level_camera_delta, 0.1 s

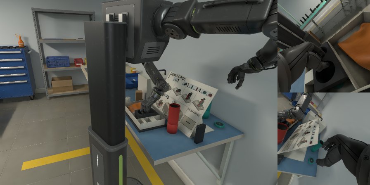R 452 234 757, -3 98 20, -14 -20 97, 40, tips 12 13 104, 18 66 105, 3 66 106, -10 66 103, -24 68 92. L 56 502 956, -5 100 1, 89 4 45, 8, tips 12 -27 104, 19 -46 105, 5 -48 105, -9 -36 47, -18 -35 43. Base. Camera 1357, 1 36 93, 100 -3 0

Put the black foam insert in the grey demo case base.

R500500500500500500501t500500500i500500500m500501500l500500500 L500506500500500500492t502489497i499508497m500504498r500500500l501501501 B500500500
